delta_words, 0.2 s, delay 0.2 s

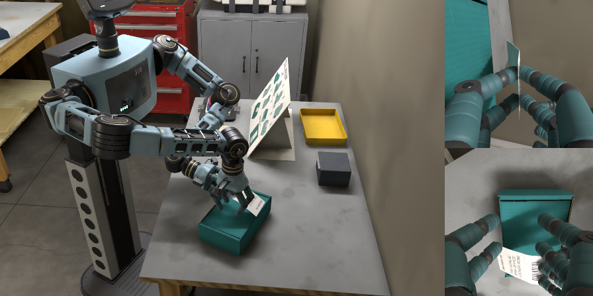R 22 849 913, 0 100 0, -87 0 49, 40, tips 19 -28 131, 19 28 131, -19 28 131, -19 -28 131. L 28 885 1025, 87 21 -45, 19 -98 -10, 0, tips 19 5 130, 19 -6 130, -19 -4 130, -19 6 131. Base. Camera 1826, 0 58 82, 100 1 0

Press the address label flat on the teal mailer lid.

R right 1 tipaway 0 close 1i500499500m500500500r500500500 L left 25 down 1 near 20 cw 2t500486493i500519489m500522486r500477486 B500500500
